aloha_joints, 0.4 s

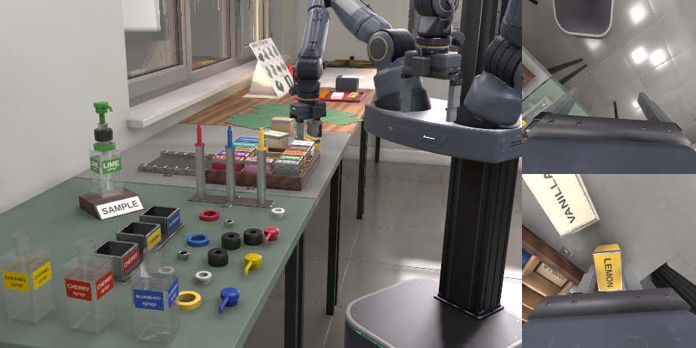R joints 86 40 48 135 -94 42 -51, 239 -365 52, 0 0 -100, -100 1 0, 45. L joints -4 16 -2 109 -23 58 15, 409 237 259, 0 0 -100, 0 100 0, 110. Torso joints 530. Base. Camera 1390 1040 495, -54 -79 -29, -82 57 0
[-0.073, 0.279, -0.037, 1.904, -0.403, 1.011, 0.262, 1.00, 1.502, 0.704, 0.844, 2.355, -1.642, 0.727, -0.887, 0.41, 0.530, 0.000, 0.000, 0.000]

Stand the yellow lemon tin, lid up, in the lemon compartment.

[-0.072, 0.279, -0.037, 1.905, -0.403, 1.010, 0.261, 1.00, 1.513, 0.655, 0.873, 2.367, -1.577, 0.716, -0.924, 0.35, 0.530, 0.000, 0.000, 0.000]
